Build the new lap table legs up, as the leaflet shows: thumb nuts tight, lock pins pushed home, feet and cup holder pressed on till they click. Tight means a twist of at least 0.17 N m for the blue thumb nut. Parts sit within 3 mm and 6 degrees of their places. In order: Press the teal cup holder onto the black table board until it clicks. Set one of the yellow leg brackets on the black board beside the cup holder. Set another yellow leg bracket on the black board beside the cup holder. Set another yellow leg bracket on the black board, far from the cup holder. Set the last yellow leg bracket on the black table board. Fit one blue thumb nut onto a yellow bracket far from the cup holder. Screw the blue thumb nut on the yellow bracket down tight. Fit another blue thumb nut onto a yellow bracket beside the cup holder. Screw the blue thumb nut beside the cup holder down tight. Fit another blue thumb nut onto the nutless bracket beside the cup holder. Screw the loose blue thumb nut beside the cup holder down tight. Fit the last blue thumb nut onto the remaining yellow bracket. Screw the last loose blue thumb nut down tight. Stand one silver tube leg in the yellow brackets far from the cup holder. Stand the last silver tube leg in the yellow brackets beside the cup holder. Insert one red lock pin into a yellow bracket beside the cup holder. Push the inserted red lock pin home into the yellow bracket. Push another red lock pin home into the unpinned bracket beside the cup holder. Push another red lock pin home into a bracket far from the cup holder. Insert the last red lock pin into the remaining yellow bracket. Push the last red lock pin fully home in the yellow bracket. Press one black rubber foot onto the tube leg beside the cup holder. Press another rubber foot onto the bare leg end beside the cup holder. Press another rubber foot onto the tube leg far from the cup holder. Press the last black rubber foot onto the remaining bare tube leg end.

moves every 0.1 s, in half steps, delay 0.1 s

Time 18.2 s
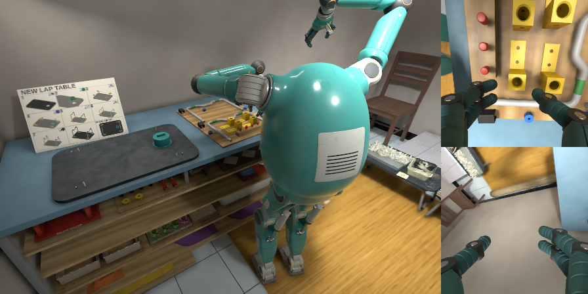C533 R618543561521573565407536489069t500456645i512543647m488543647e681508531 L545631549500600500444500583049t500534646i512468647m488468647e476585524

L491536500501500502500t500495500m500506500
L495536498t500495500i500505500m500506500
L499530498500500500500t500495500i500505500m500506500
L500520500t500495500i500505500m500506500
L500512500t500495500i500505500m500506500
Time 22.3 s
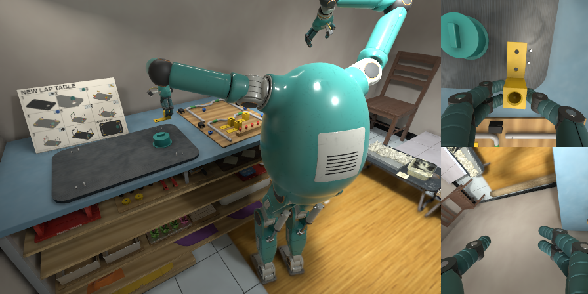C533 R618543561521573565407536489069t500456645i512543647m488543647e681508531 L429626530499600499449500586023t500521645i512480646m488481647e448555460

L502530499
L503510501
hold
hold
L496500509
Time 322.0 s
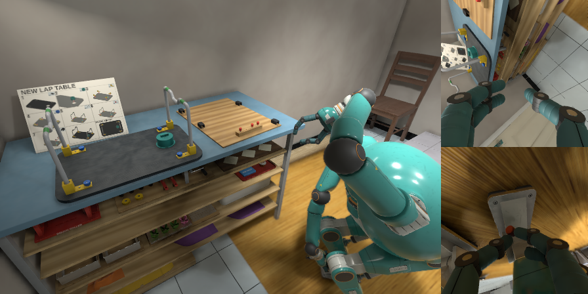C533 R657836451560579508518476595008t500489645i512507646m488520630e632724481 L575609443424565511555572458027t500523645i512479647m488479647e578585376

hold
hold
hold
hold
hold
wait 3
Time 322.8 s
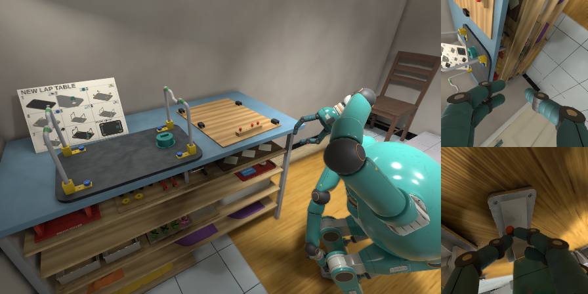C533 R657836451560579508518476595008t500489645i512507646m488520630e632724481 L575609443424565511555572458027t500523645i512479647m488479647e578585376

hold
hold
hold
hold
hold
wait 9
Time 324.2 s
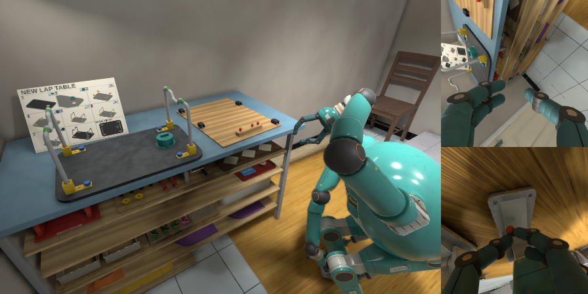C533 R657836451560579508518476595008t500489645i512507646m488520630e632724481 L575609443424565511555572458027t500523645i512479647m488479647e578585376

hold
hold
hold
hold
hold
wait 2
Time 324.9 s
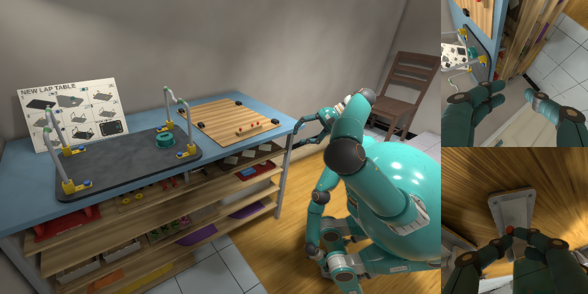C533 R657836451560579508518476595008t500489645i512507646m488520630e632724481 L575609443424565511555572458027t500523645i512479647m488479647e578585376

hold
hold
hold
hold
R497500499
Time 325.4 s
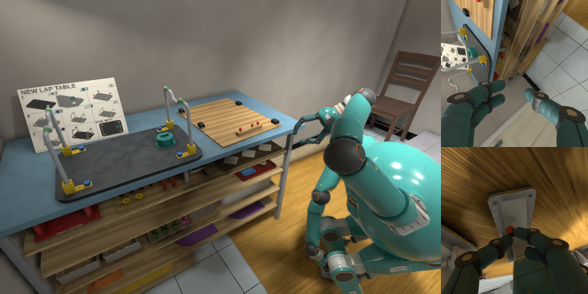C533 R657836451560579508518476595008t500489645i512507646m488520630e632724481 L575609443424565511555572458027t500523645i512479647m488479647e578585376

R496500500499502503500
R491500500t500500501i500501500
R487500500500502504500t500501501
R486498498501502506500
R482500500501500506500t500501500
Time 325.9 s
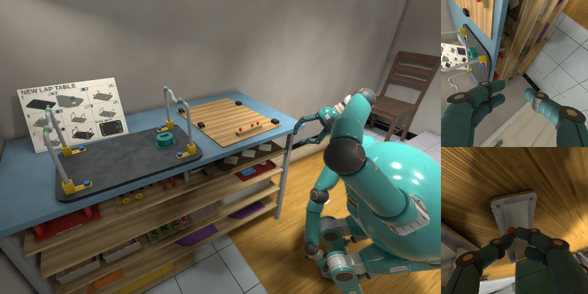C533 R655836451557582507520477595008t500490646i512508647m488520630e630724484 L575609443424565511555572458027t500523645i512479647m488479647e578585376

R480500501499500507500t500500499
R479500499499502507500t500499499i500499500
R481500503501502506500
R485500501500502504500t500498500
R489500501500502504500
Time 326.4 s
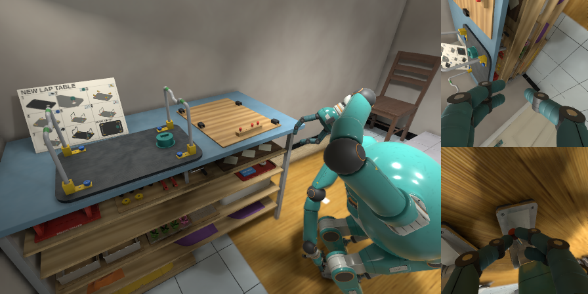C533 R650836451553585507523478595008t500489645i512508647m488520630e627723486 L575609443424565511555572458027t500523645i512479647m488479647e578585376

R493500499t500499501
R496500500
Rt500501500
hold
hold
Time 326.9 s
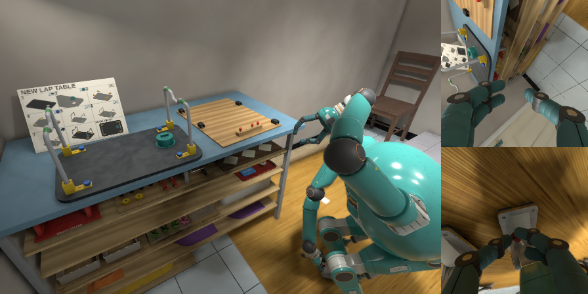C533 R648836451552585506523479595008t500488646i512508647m488520630e626723487 L575609443424565511555572458027t500523645i512479647m488479647e578585376

R502496499502502499500
R504490498503504496500
R506490499504504494500
R513492500503504492500
R521494501502502490500
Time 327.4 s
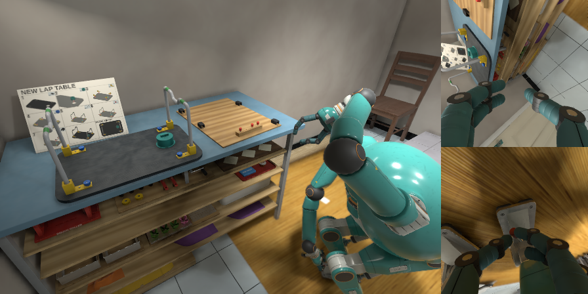C533 R650834451555583507525476594008t500489645i512508647m488520630e626723487 L575609443424565511555572458027t500523645i512479647m488479647e578585376

R524498504503500492500
R522502505501500493500
R520504504
R514506502501500497500
R510508502
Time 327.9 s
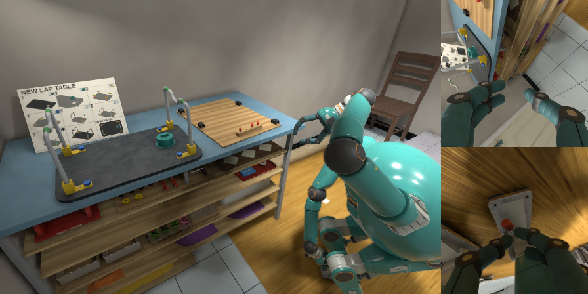C533 R656835452560580508524473593008t500489645i512508647m488520630e629724485 L575609443424565511555572458027t500523645i512479647m488479647e578585376

R503508501
R500506500
R500504500
R497502499
R493500499
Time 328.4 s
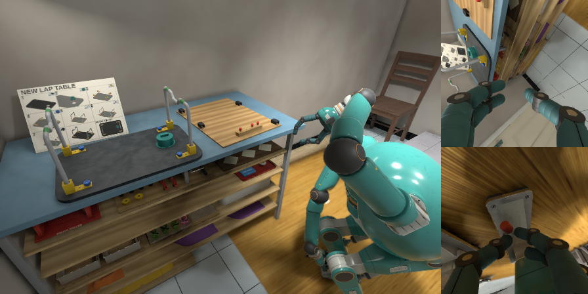C533 R656836452560580508524473593008t500489645i512508647m488520630e631724483 L575609443424565511555572458027t500523645i512479647m488479647e578585376

R490500498499502503500
R486500498498504505500
R481500498499504507500
R478500500500504509500
R477500498500504509500
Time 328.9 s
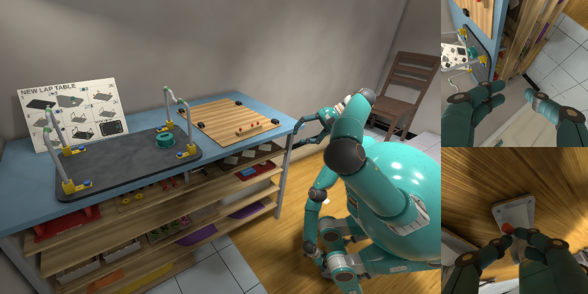C533 R652836451557582506527475593008t500489645i512508647m488520630e629724485 L575609443424565511555572458027t500523645i512479647m488479647e578585376

R476500501498504510500
R474500502498504510500
R471500505498506510500
R473498504498506510500
R474500506501506511500
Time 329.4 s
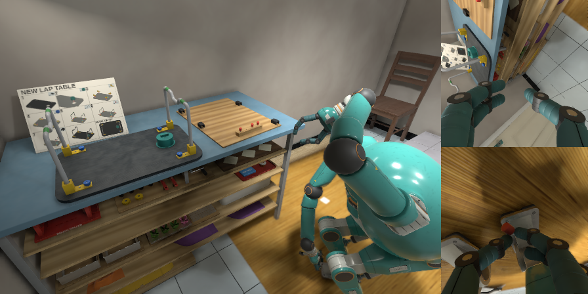C533 R644836452548588502534479592008t500489645i512508647m488520630e624722491 L575609443424565511555572458027t500523645i512479647m488479647e578585376

R471500505501506511500
R470500508499506512500
R471500510499506512500
R473500509501506511500
R473500509501506511500
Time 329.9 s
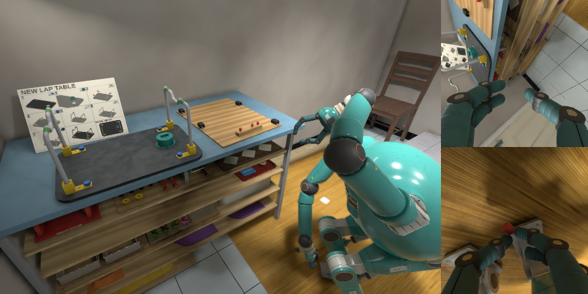C533 R636836454539592500542483589008t500489645i512508647m488520630e620720496 L575609443424565511555572458027t500523645i512479647m488479647e578585376

R475500508498506510500
R476500510498506510500
R477500507500504509500
R479500506502504508500
R482500504502504508500
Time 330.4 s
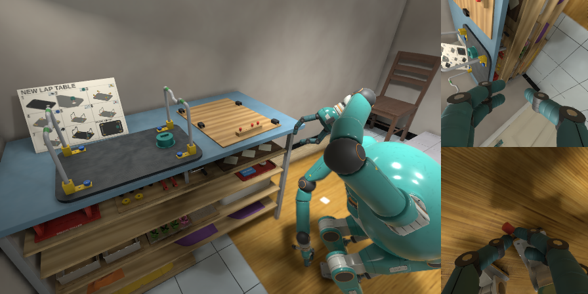C533 R630837456530595498547487587008t500489645i512508647m488520630e618719500 L575609443424565511555572458027t500523645i512479647m488479647e578585375

R484500504501502506500
R489500501500502504500
R494500501
hold
hold
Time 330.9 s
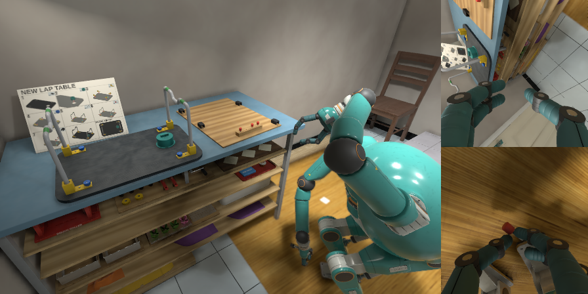C533 R627837457527596498549488586008t500489645i512508647m488520630e617718501 L575609443424565511555572458027t500523645i512479647m488479647e578585376

hold
R503496501t500481497i500525494m500498500
R504490500t500480491i500524484
R503482501t500480484
R500476500500498500500t500491486i500508489
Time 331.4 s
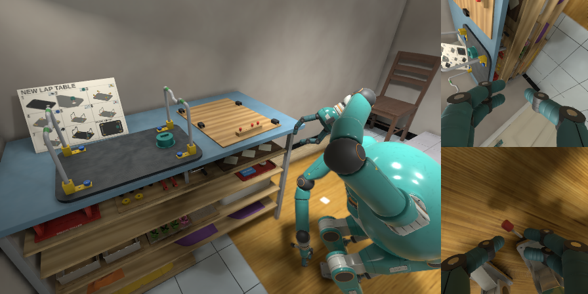C533 R628834457527596498549488586034t500472638i512527634m488519630e616718503 L575609443424565511555572458027t500523645i512479647m488479647e578585376

R496486500497486504500t500499491i500497496
R495498498496470506500t500502497i500494499
R495504498494454510500t500503500i500493500
R492506497494442514500t500505501i500495500
R491508496492432515500t500509500i500495500e485494474
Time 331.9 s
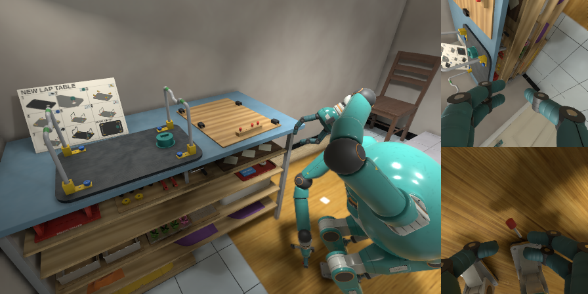C533 R626833457519598502519495598031t500472630i512523631m488518630e613716502 L575609443424565511555572458027t500523645i512479647m488479647e578585376

R489508496490426516500t500507500i500496500e484492472
R489508501492430515500t500505500e488494479
R493506499494436514500t500500499i500498499m500498500
R495506498493448513500t500505497i500495498m500495498
R493504499494460510500t500501499i500498499m500499500
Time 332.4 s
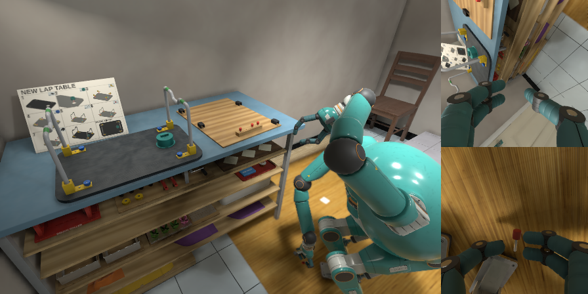C533 R623835456505600502462500593022t500479629i512519630m488518630e611715497 L574609443424565511555572458027t500523645i512479647m488479647e578586376

R496502500496472506500t500505498i500496499m500497499
R497502499498482505500t500499501i500502501m500503501
R500502500499492503500t500499501m500503501
R500500500500498500500t500498502
R500500500
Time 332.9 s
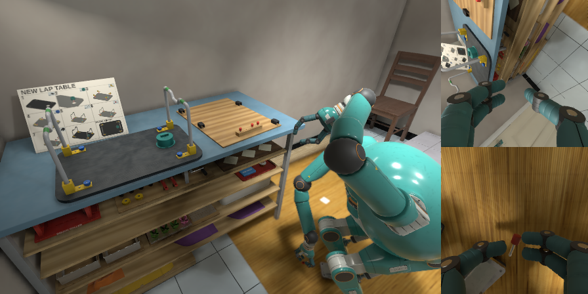C533 R622836456500600500445500584020t500481629i512517630m488517630e610714496 L575609443424565511555572458027t500523645i512479647m488479647e578585376

hold
R500502500
R496506502501500502500
R496514504500500504500
R496518502
R497516499
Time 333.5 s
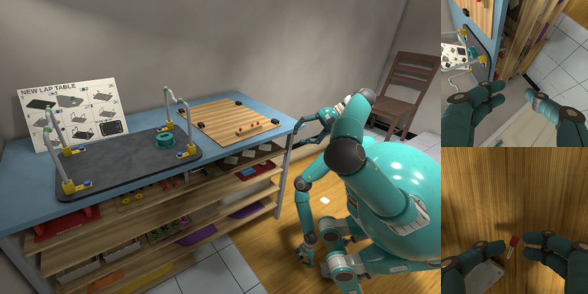C533 R621838457498600500445499583021t500480630i512518630m488518630e612716495 L575609443424565511555572458027t500523645i512479647m488479647e578585376

R500514500
R501512502
R500508500
R500506500
hold
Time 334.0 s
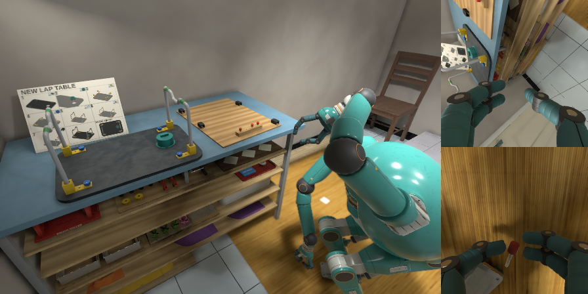C533 R621841456498600500445499583021t500480630i512518630m488518630e615717493 L575609443424565511555572458027t500523645i512479647m488479647e578585376

hold
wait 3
Rt500506500i500495500m500495500
hold
Rt500506500
Rt500504500i500495500m500495500
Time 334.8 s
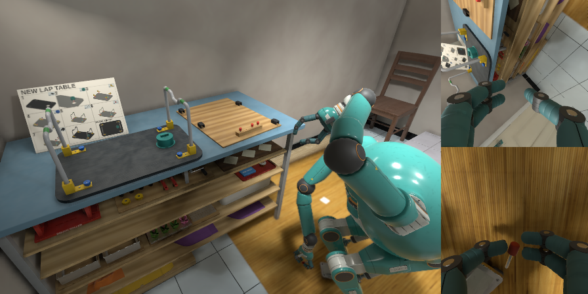C533 R621841456498600500445499583013t500485630i512515630m488515630e615717493 L575609443424565511555572458027t500523645i512479647m488479647e578585376

Rt500503500i500495500m500495500
Rt500503500m500495500
Rt500499500i500495500m500499500
Ri500495500m500500499
hold
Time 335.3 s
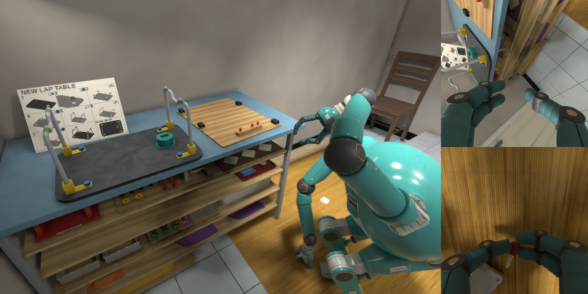C533 R621841456498600500445499583006t500487630i512508630m488511631e615717493 L575609443424565511555572458027t500523645i512479647m488479647e578585376

Rt500502499i500501500m500498499
Rt500504498i500500499m500496499
hold
Rt500504498
hold
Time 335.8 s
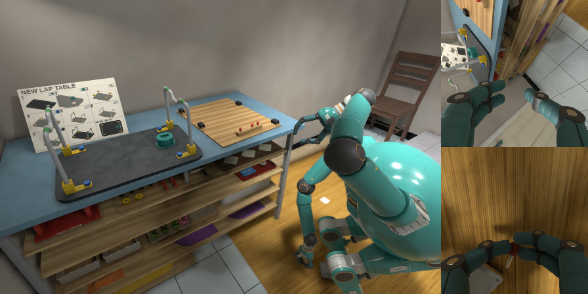C533 R621841456498600500445499583005t500487630i512507630m488511631e615717493 L575609443424565511555572458027t500523645i512479647m488479647e578585376

Rm500495498
Ri500499500
hold
hold
hold
R500498500
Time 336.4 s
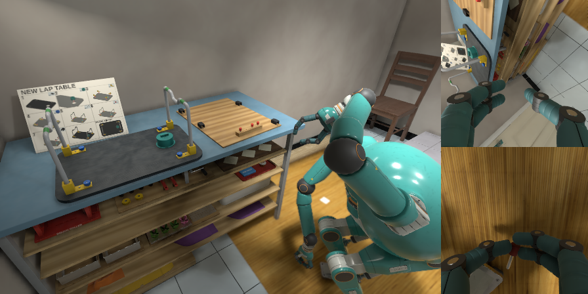C533 R621841456498600500445499583004t500488630i512506630m488511631e615717493 L575609443424565511555572458027t500523645i512479647m488479647e578585376

R500496500
R498492501
R497488499
R497486499
R498484501
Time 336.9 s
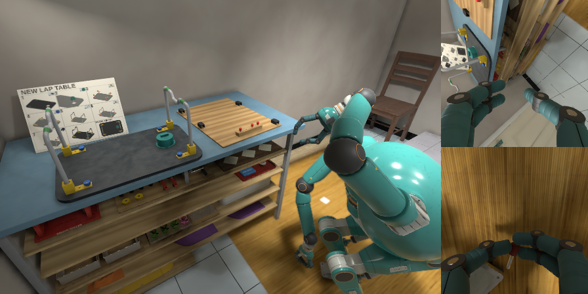C533 R621839456498600500445499583004t500488630i512506630m488511631e613716495 L575609443424565511555572458027t500523645i512479647m488479647e578585376

R498482501
R497482499
R497488499
hold
hold
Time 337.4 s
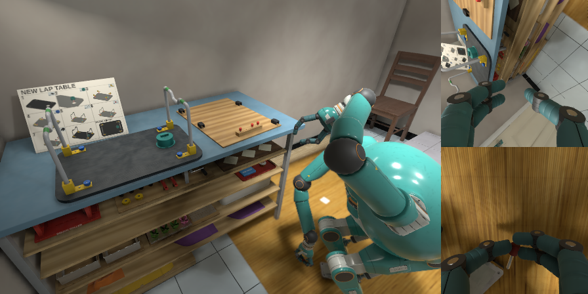C533 R620835456498600500445499583004t500488630i512506630m488511631e610714497 L575609443424565511555572458027t500523645i512479647m488479647e578585376

hold
R500498500 L500498500
R500492500t500503499m500495497e502492504 L502492499e504490498
R496482502e510484506 L502482499e505482497
R498474501e515476508 L503472501e505474497
R498468501e517468507 L503466501e504468500
R498460501e517462507 L502460499e506464499
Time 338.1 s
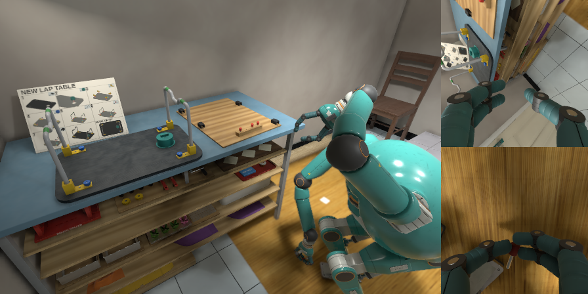C533 R620831457498600500445499583004t500488630i512506630m488511631e612709499 L575604443424565511555572458027t500523645i512479647m488479647e580580375

R498454501e514458511 L500454500501500502500e505462497
R498446501e507456514 L500448500e506462499
R500452500e509458509 L500454500e506464499
R500460500499500503500e511462504 L500460500e505464497
R500462500e510462502 L500460500e504464498
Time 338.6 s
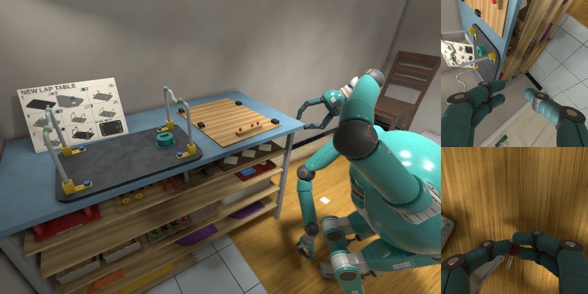C533 R619819457498600500445499583004t500488630i512506630m488511631e614700501 L575592443424564511555572458027t500523645i512479647m488479647e581572375

R500460500e510462502 L500460500e504464498
R499458498e508460503 L500460500e504464498
R498460501e507462501 L500462500e504464498
R500460500e508460503 L500458500e506462499
R500460500e507462501 L498460501e505462497
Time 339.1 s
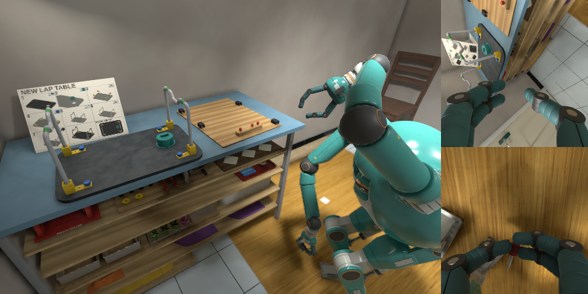C533 R619807457497600500445499584004t500488630i512506630m488511631e617686502 L575580443424564511555572458027t500523645i512479647m488479647e583559374

R498458501e506460504 L500458500e505462497
R498460501e507460501 L499458498e505462497
R500458500e507460501 L500458500e506462499
R499458498e507460501 L500458500e506460499
R498458501e507458501 L500456500e508460498
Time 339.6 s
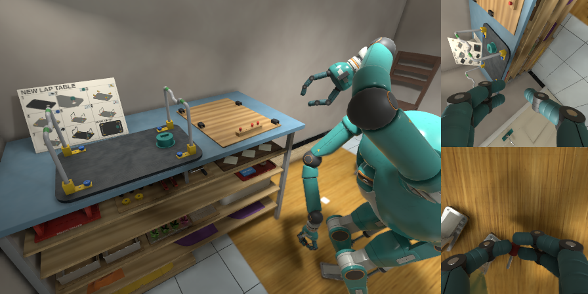C533 R619796457497600499445499584004t500488630i512506630m488511631e619678502 L575569443424564511555572458027t500523645i512479647m488479647e584551374

R498456501e507458501 L500456500e507458496
R496454500e507456501 L502456499e510456497
R498460501e512458496 L502460499e509458496
R500458500e512456496 L502456499501500502500e509456496
R500458500e513454494 L500456500e511456495
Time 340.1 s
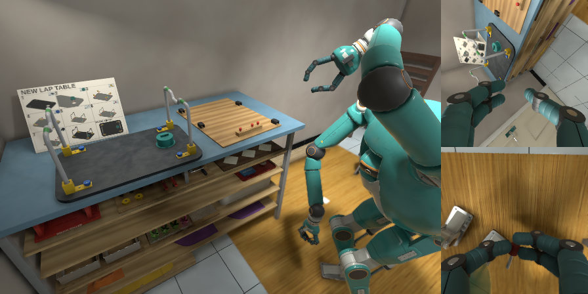C533 R618783457497600500445499584004t500488630i512506630m488511631e622663502 L576556443424564511555572458027t500523645i512479647m488479647e587537372

R498458501501500502500e514454493 L502456499e513454494
R498458501e516454492 L502458499e514454493
R500458500m500494496e518454491 L500460500e516454492
R500458500e520452490 L500458500e518454491
R503460501e523454488 L500460500e518456491
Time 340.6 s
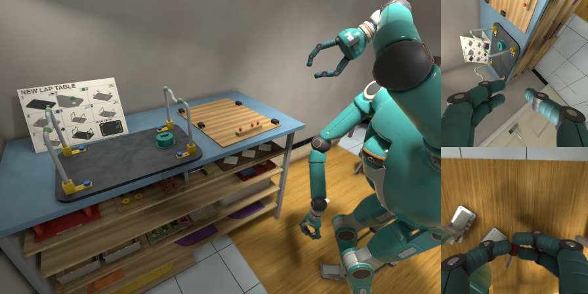C533 R618771457496600500445498583004t500488630i512506630m488511631e626650500 L576544443423563511554573458027t500523645i512479647m488479647e591525370

R504464500499500498500e529456481 L498466501e520458490
R508474498e539460470 L496478502e521462488
R508484498e532474475 L496488500499500498500e515476490
R513494498501500497500e521490489 L493498499e504492496
R515502499 L491506500499500498500
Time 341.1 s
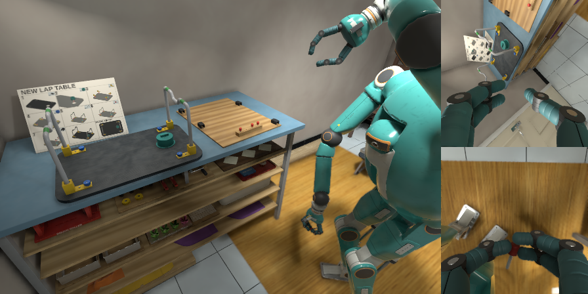C533 R619764457497600500445499583004t500487630i512506630m488511631e633642495 L576537443424564511554573458027t500523645i512479647m488479647e595517368

hold
hold
hold
L504496500500500500500
R496488502500502500500
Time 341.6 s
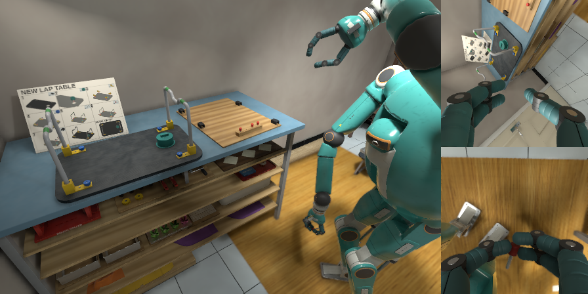C533 R621764456498600500445499583004t500487630i512506630m488511631e634642495 L574538443424565511555572458027t500523645i512479647m488479647e595517368

R494464505500506500500
R492434511503516501500 L500496500
R493406517504526500500
R491390522505536502500
R489384523507542501500
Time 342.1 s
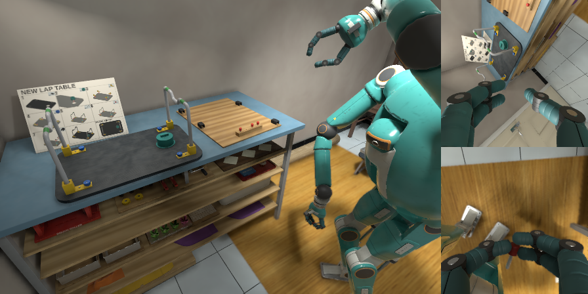C533 R620748460498600502458497591004t500487630i512506630m488511631e626633512 L574538443424565511555572458027t500523645i512479647m488479647e595517368

R491382522506544499500
R492380524508548498500
R493382526508550498500
R493382526510552497500e486448547
R492384524509554496500e485448541
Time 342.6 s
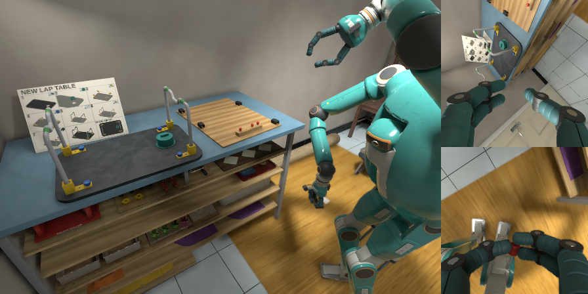C533 R618716467500600509501491600004t500487630i512506630m488511631e622619528 L574538443424565511555572458027t500523645i512479647m488479647e595517368

R490382525508558494500
R491382527508560494500
R491382527510560493500
R493382526509560491500
R492382524506562490500
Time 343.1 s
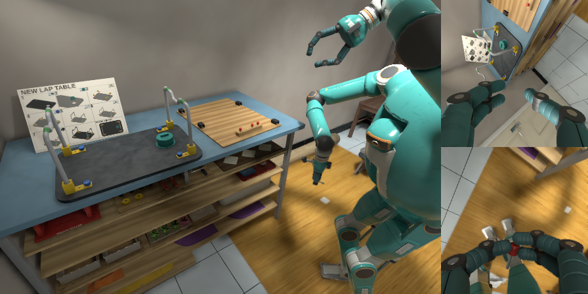C533 R616684474511598513552483584004t500487630i512506630m488511631e621606539 L574538443424565511555572458027t500523645i512479647m488479647e595517368

R492382524505564488500
R493384526505564488500e505432538
R491384531504562489500
R489384537501562488500
R487392546500562487500 L500502500
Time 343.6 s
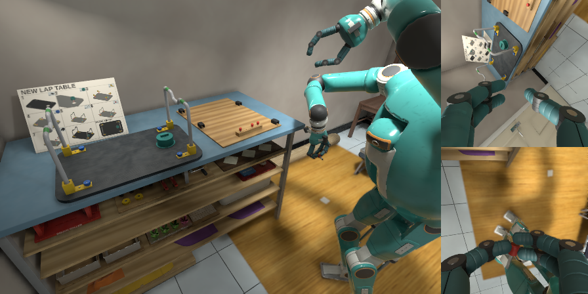C533 R614652482526596506588474540004t500487630i512506630m488511631e625587551 L574538443424565511555572458027t500523645i512479647m488479647e595517368

R482402563498562487500
R477418580497562490500
R475440597497560490500
R472462610497558490500
R470482615496556491500
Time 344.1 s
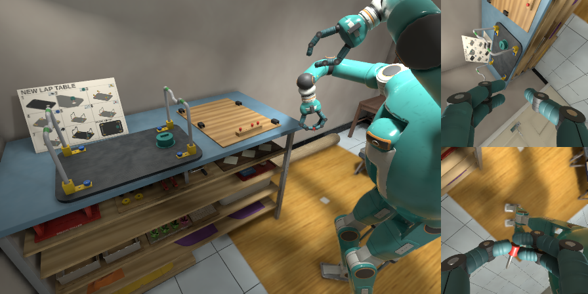C533 R608630502533593486593465486004t500487630i512506630m488511631e645570564 L574538443424565511555572458027t500523645i512479647m488479647e595517368

R469494618494554492500
R469500618495550494500
R469500618496548496500
R469498618496546496500
R471500617496544497500
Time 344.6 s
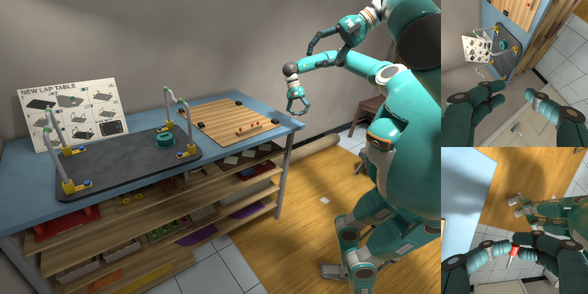C533 R600628534527590466573457446004t500487630i512506630m488511631e658565568 L574538443424565511555572458027t500523645i512479647m488479647e595517368

R472500614496540497500
R473500603496534497500
R479502580497524499500
R487500551500514500500
R493500521500506500500
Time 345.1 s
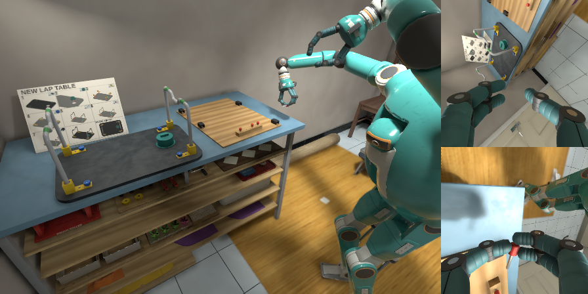C533 R593629561517588455552453428004t500487630i512506630m488511631e656568568 L574538443424565511555572458027t500523645i512479647m488479647e595517368

R498500505
hold
hold
B501500501
B507498504
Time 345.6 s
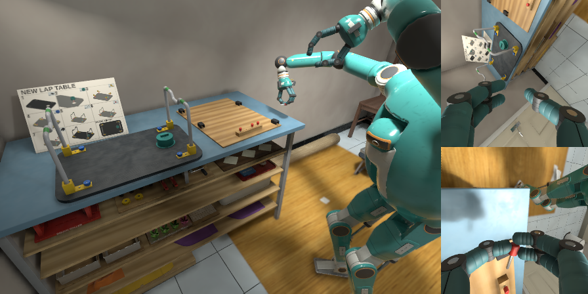C533 R593629562516588455551453428004t500487630i512506630m488511631e655568568 L574538443424565511555572458027t500523645i512479647m488479647e595517368

B516495508
B526493513
B536491517
R496502500 B544489522
B550487525
